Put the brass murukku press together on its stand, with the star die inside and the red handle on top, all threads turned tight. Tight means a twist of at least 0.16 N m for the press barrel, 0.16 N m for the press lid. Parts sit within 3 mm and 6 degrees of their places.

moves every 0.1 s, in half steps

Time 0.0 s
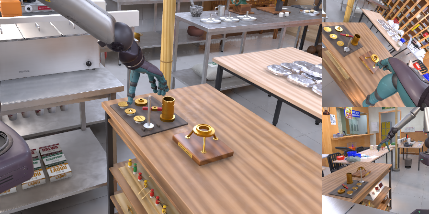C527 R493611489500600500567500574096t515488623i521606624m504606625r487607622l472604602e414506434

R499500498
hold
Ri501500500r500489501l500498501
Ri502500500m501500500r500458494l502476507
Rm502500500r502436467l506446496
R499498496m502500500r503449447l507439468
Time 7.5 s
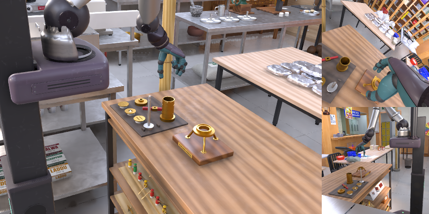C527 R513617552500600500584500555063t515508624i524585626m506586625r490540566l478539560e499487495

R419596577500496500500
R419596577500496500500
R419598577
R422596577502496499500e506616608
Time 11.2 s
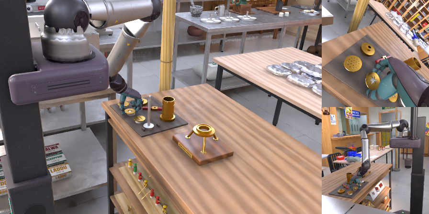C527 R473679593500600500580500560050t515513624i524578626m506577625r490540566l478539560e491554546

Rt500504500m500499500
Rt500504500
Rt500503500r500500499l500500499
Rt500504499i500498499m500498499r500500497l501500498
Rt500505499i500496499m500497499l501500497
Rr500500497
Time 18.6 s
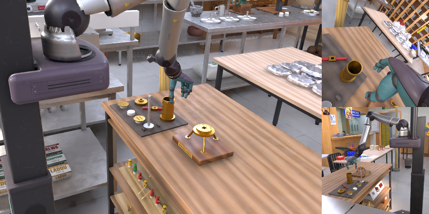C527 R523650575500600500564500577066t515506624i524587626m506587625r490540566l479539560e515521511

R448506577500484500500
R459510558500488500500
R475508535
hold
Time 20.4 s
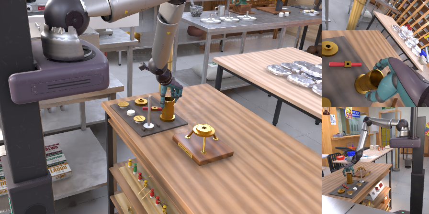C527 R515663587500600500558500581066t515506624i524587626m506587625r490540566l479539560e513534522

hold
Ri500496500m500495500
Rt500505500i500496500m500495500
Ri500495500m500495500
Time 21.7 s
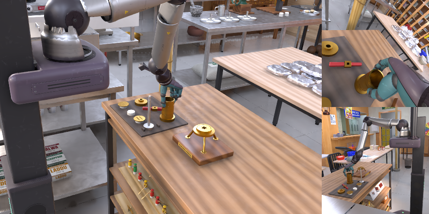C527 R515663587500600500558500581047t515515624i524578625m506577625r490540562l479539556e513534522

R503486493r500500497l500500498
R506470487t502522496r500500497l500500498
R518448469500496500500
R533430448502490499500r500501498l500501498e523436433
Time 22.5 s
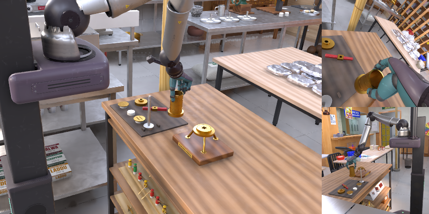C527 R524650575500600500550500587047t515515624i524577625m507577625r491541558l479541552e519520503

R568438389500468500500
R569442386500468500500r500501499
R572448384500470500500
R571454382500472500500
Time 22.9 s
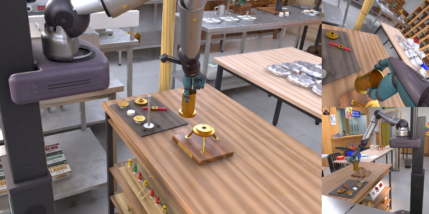C527 R535640557500600500534500594047t515515624i524577625m507577625r490542557l478541551e522515478

R568464389500474500500
R564480396500478500500
R551500417501482502500
R536520441
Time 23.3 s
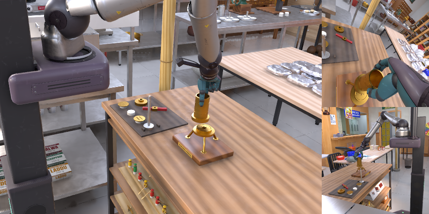C527 R547636538500600500519500598047t515515624i524577625m507577625r490542556l478541551e522518456

R519526466500494500500
R506520484
hold
hold
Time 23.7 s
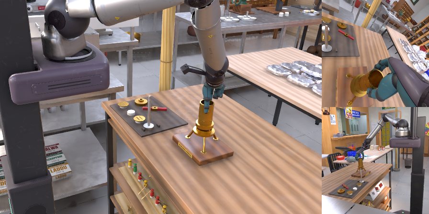C527 R550639533500600500517500599047t515515624i524577625m507577625r490542556l478541551e522523452

hold
hold
hold
R498496501
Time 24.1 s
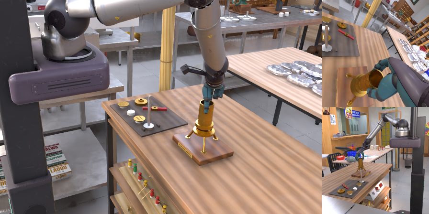C527 R550640533500600500517500599047t515515624i524577625m507577625r490542556l478541551e522523452

R497496502
hold
hold
hold
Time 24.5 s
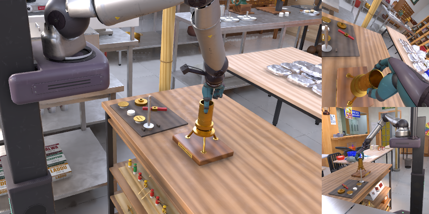C527 R550640534500600500517500599047t515515624i524577625m507577625r490542556l478541551e522523452

hold
R499498498
R501500497
R501504497
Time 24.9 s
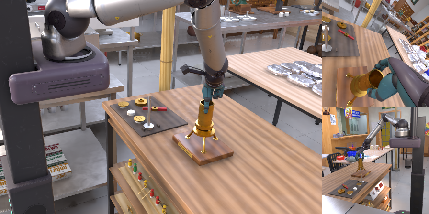C527 R550640534500600500517500599047t515515624i524577625m507577625r490542556l478541551e522523452

R501508497
R499510498
R499510498
R497508499
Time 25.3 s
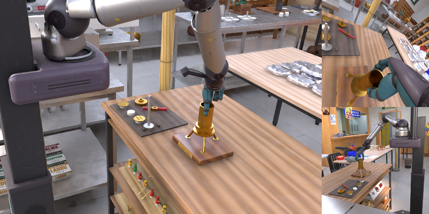C527 R550642533500600500517500599047t515515624i524577625m507577625r490542556l478541551e523525452

R497508499
R497508499
hold
R497496499
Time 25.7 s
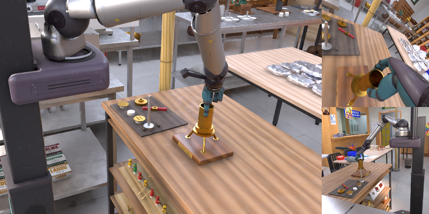C527 R550643533500600500517500599047t515516624i524577625m507577625r490542556l478541551e523526452

hold
hold
hold
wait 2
R497498499501544502500
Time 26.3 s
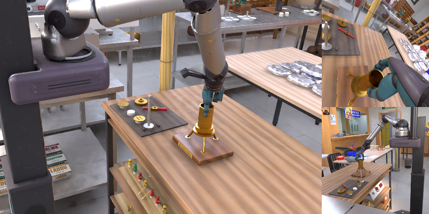C527 R550643534500600500517500598047t515515624i524577625m507577625r490542556l478541551e523526452

R497498499501590502500
R497498499500628500500e492420627
R497498499499642498500
R498498497499646498500
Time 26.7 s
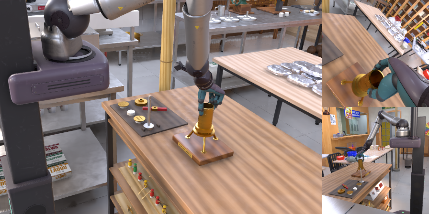C527 R550643534499600501574500567047t513515624i524577625m507577625r490542556l478541551e522516467

R499496496496648498500t505523496m499489498r500501499e478470665
R499496496496648498500
R498498497497648499500
R498498497497648499500e490528598
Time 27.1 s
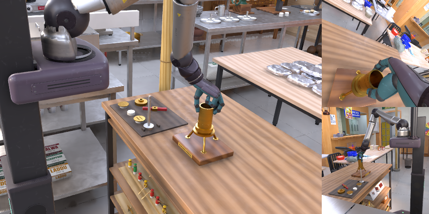C527 R550643533500600501600500491047t516514624i524576625m506576625r490543556l478541551e519512491

R496498498497648499500
R494498499498648501500
R494498499498648501500
R496498501498648501500
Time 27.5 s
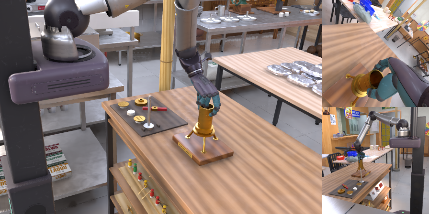C527 R550643533500600501569500428047t516514624i524576625m506576625r490543556l478541551e519519501

R496498501498648501500
R496498501499648503500
R497498499501646502500
R498498501501646502500
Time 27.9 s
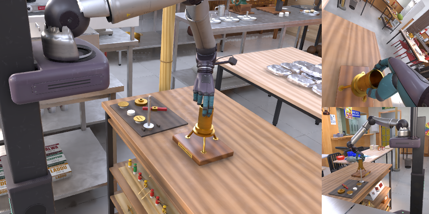C527 R550643533500600500484500401047t516515624i524577625m506576625r490543556l478541551e522531503

R500498500500646500500
R500498500500646500500t501524495
R500498500501646502500
R499500498501646502500e528558403
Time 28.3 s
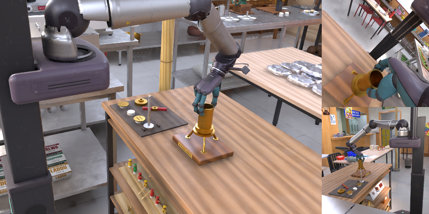C527 R550643534501600500417500444047t516515624i524577625m506576625r490543556l478541551e526541497

R499500498501646502500e526556371
R501500497501646502500e521556345
R501498497500646500500e507544335
R501498497500648500500e495534331
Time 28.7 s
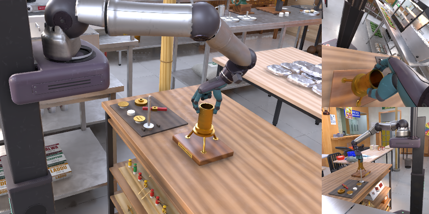C527 R550643534500600500402500522047t515515624i524577625m506577625r490543556l478541551e529548475

R499498498500648500500
R499498498502648499500e472506344
R499498498502646499500
R499498498502646499500
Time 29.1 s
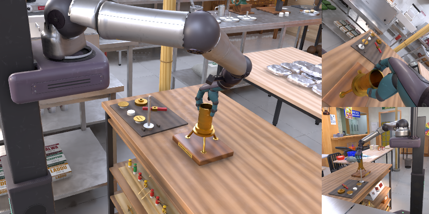C527 R550643534500600499450501587047t515515624i524577625m506577625r490543556l478541551e526549450

R499500498502646499500
R494500499502646499500t501522496m500489497
R494500499502638499500
R496498498502600499500
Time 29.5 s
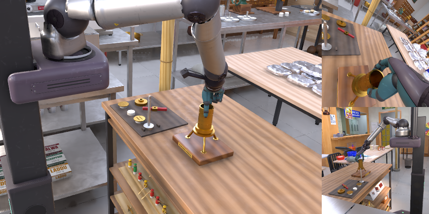C527 R550644534499600500527501596047t514515624i524577625m506577625r490543556l478541551e524530448

R498498497502558499500
R499498496501522497500
hold
R498498497
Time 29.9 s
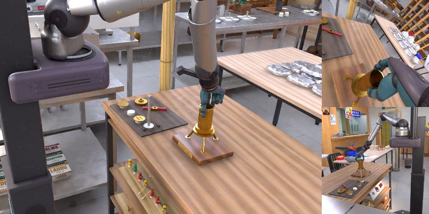C527 R550644534500600500542500591047t515515624i524577625m506577625r490543556l478541551e523520459

hold
hold
R498500497500498500500t501512499i499495500m500494499
R498500497500494500500t501500500i500499500m500499500
R498500497500490500500t500498500i500502500m500502500
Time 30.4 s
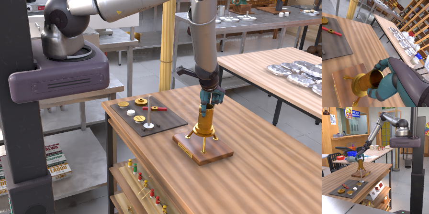C527 R550643533500600500541500591049t515515625i524578626m506578626r490543556l478541551e523520459

R497502499500484500500t500496500i500504500m500504500
R496500501500474500500t499493500i500507500m500507500r500499502l500499502
R496500501500458500500t500495500i500507500m500507500r500497503l500499504
R497498499500428500500i500503500m500504500r500498506l500499503
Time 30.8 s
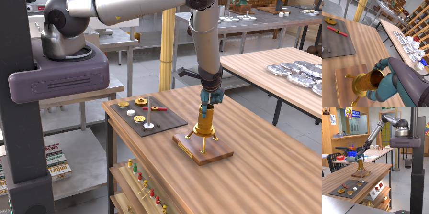C527 R550644534500600500529500596061t515509625i524585626m506584626r490541558l478541553e523526452

R501498497500398500500m500501500r500499504l501499505
R502498496502376499500m500499500
R502496496503366501500r500500502l501499504
R498498497503360501500t500501500r500500502l500500502
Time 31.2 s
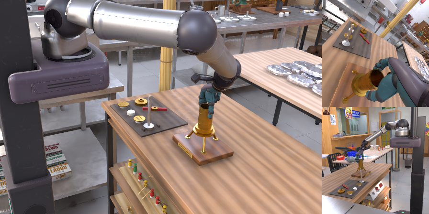C527 R550644533501600499469501595063t515508624i524585626m506585626r490540562l479539558e523550442

R496498501501358502500r500500502
R494498502501356502500r500500502l500500501
R494498502498356501500r500500502
R496498501498356501500r500500502
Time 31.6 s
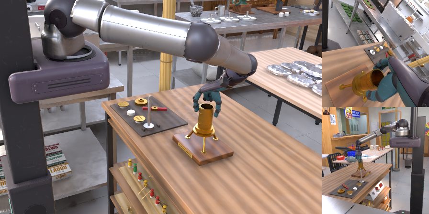C527 R550644533501600501410500544062t515509624i524585626m506585626r490540565l478539559e528558459

R496496501498356501500e511490648
R497496502497356499500
R497496502499356498500
R498494501499358498500
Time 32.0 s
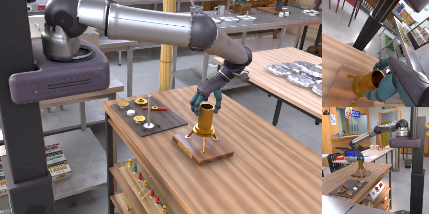C527 R550644533500600501403500476062t515509624i524585626m506585626r490540566l479539560e529556480

R498496501499358498500
R498496501497356499500
R498496501499356498500
R497498499499356498500
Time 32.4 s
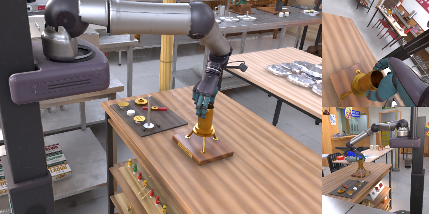C527 R550644533500600501458501409062t515509624i524585626m506585626r490540566l479539560e528549489

R499498498499358498500
R499498498499358498500
R499498498499358498500
R497498499500358500500
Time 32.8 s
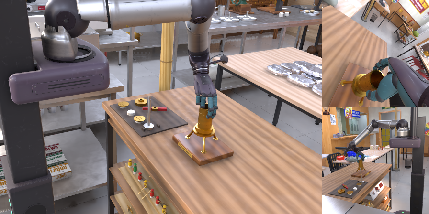C527 R550644533500600501536500407062t515509624i524585626m506585626r490540566l479539560e527539489

R496498498500358500500e495434453
R496498498500358500500
R496498498500358500500e493442431
R496498498500360500500
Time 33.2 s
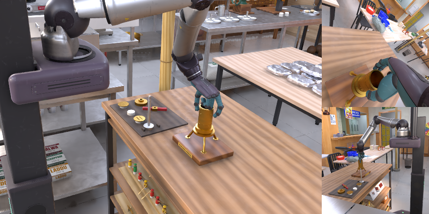C527 R550644533500600500588500452062t515509624i524585626m506585626r490540566l479539560e526528481

R496498498502360499500e489454417
R497498499502360499500
R496498498502358499500e486474409
R498498497502358499500
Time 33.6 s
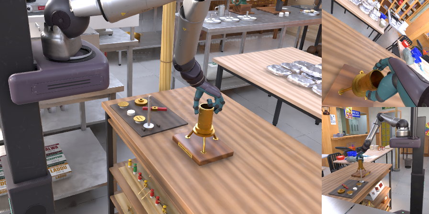C527 R550644534500600500592500538062t515509624i524585626m506585626r490540566l479539560e524521468

R499498496502358499500
R499498496502358499500
R501498494500364500500
R501500494501398502500
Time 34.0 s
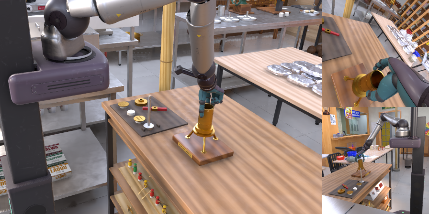C527 R549644534500600500546500589062t515509624i524585626m506585626r490540566l479539560e523522457

R503498493501442502500
hold
hold
hold
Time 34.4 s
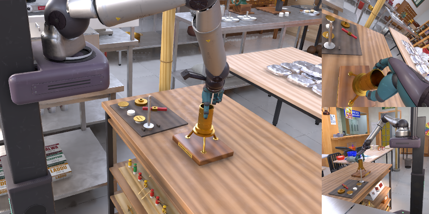C527 R550644533500600500512500599062t515509624i524585626m506585626r490540566l479539560e524525454

hold
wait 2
R501500502
hold
hold
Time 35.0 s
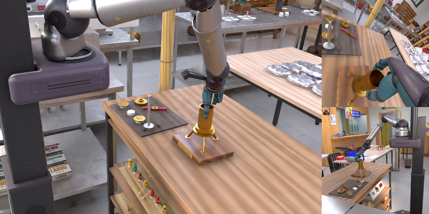C527 R550644533500600500513500599062t515509624i524585626m506585626r490540566l479539560e524525454

R500498500
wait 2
Rt500505500i500495500m500495500
hold
Rm500495500
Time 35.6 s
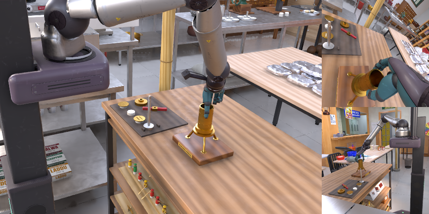C527 R550644533500600500513500599055t515512625i524582626m506581626r490540566l479539560e524525455

Rt500504500i500495500m500495500
Rt500504500i500495500m500495500
Rt500499500i500495500m500499500
Rt500506500i499497500m500497499
Rt501515498i499494499m500493498r500500497l500500497
Rt501523496i499490498m500489497l501500497
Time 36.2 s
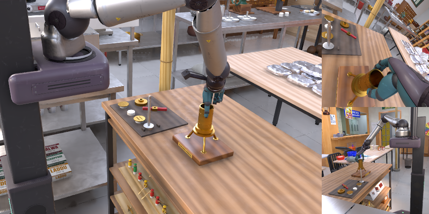C527 R550644533500600500513500599048t515515625i524578626m506578625r490540564l478539558e524525455

Rr500500497
R498498501500520500500t501522495i499488498m500487497r500500497l501501497
R497498502500564500500r500500497
R497498502500606500500r500500497e497468535
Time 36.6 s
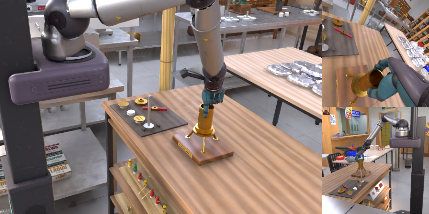C527 R550644534499600500530500595047t515515624i524577625m506576625r490540561l479540555e523524455

R497498502500634500500m500489497r500500497l500500498
R497498499499646498500e507486569
R496498498497648499500t504524496i499491499r500501497l500500498
R496498498497650499500e514518591
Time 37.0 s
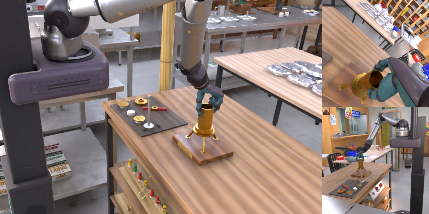C527 R550644534500600501589500545047t513514624i524575625m506576625r491541558l479540553e524521464

R496500498497650499500
R494500499497650499500i499492499m500491498r499501499l500501499
R496500501498648501500t505525496e511556591
R497498502498648501500
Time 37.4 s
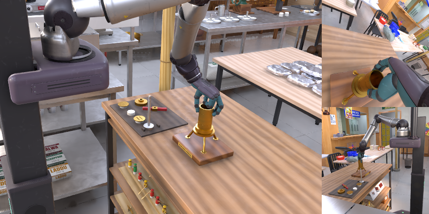C527 R550644533500600501594500465047t514514624i524576626m506576625r490542556l478541552e526526479

R497500502498648501500t505525495r500502499l500501499
R497500502498650501500e505572559
R498500504498650501500
R498500504500650500500
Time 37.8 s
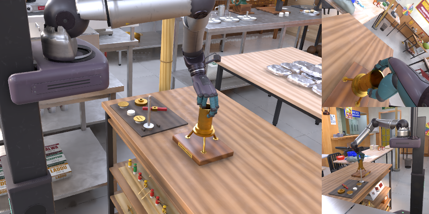C527 R550644533500600500537500407047t514515624i524576626m506577626r490543556l478542551e527537489

R499500503500650500500t506524496i498490498m500489497
R501500502501650502500
R501500502501650502500
R503500501501648502500
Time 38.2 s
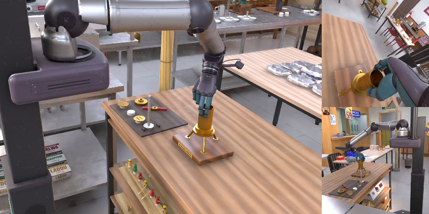C527 R550644534500600500456500410047t516516624i524578626m506578626r490543556l478542551e527548492

R502500499500648500500
R503500498502650499500t502521496i499487498m500487497
R502500496502650499500
R502500496502650499500
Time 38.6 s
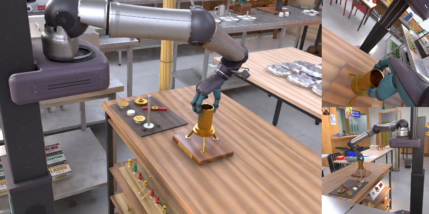C527 R550644534500600500404500471047t516516625i524578626m506577626r490543556l478542551e529554484

R502500496501650502500
R502500496501652502500e495506360
R501500497501652502500
R501500497502652499500
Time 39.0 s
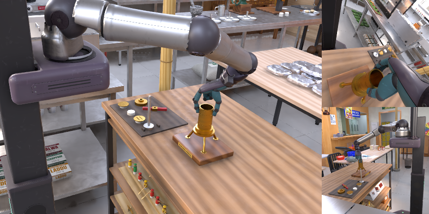C527 R550644534500600499414500551047t516516625i524578625m506577626r490543556l478542551e528555463

R501500497502650499500
R498500497502634499500
R498500497503602501500
R499500498503568501500
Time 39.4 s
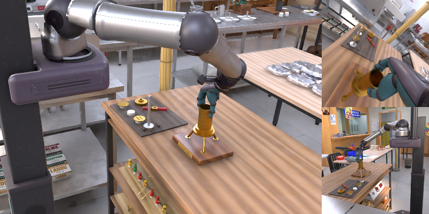C527 R550644534500600500466500594047t514516624i524577625m506577626r490543556l478542551e524549445

R499500498502546499500
R499500498502538499500
R499498498502534499500t506523496m500488497
R499498498500532500500
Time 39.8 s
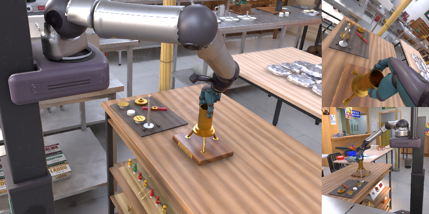C527 R550644534500600500486500599047t512516624i525577625m506577626r490543556l478542551e523544442

R499498498500524500500
R499498498500518500500t508523496i497489498
R500500500500514500500
R499500498500514500500
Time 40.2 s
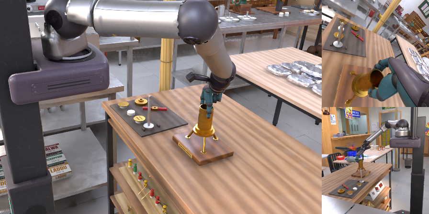C527 R550644534499600500496500600047t513516624i525577625m506577626r490543556l478542551e523541442

R499498498499514498500t509523496
R499498498499512498500
R499498498500512500500
R497498499500500500500t510523495
